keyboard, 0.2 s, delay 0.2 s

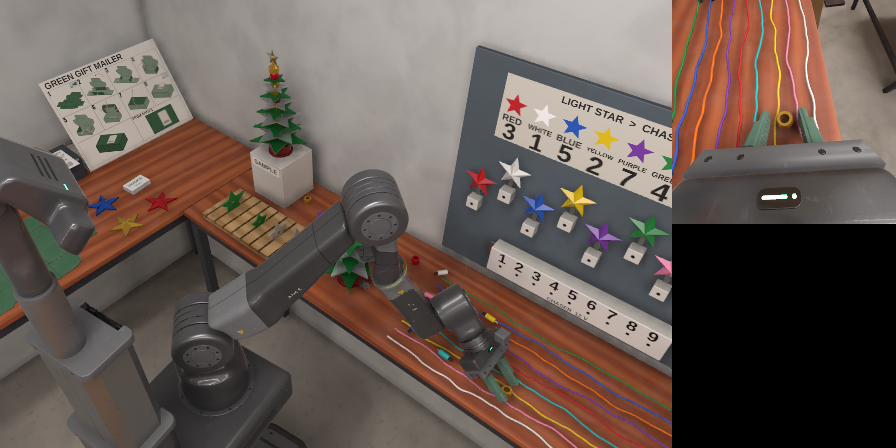R 367 1093 653, 54 71 -46, -65 0 -76, 40. Base. Camera 1112, 0 68 73, 100 0 0

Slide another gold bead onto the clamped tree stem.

-
